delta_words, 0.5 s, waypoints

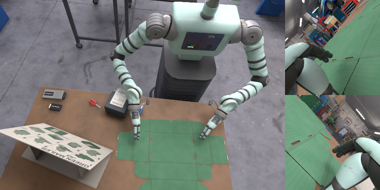R 14 992 367, 1 90 -43, 5 -43 -90, 81, tips 6 -9 103, 18 89 104, 3 90 105. L 382 992 364, -26 90 -34, 56 43 71, 81, tips 5 15 101, 18 -89 104, 3 -90 105. Base. Camera 1023, 4 86 52, 100 -4 0

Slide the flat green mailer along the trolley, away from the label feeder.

R right 48 down 5 away 2 ccw 6t515498500i500500500m500500500 L right 39 down 5 away 8 tipnear 1 ccw 5 tipleft 1t514494504 B500500500
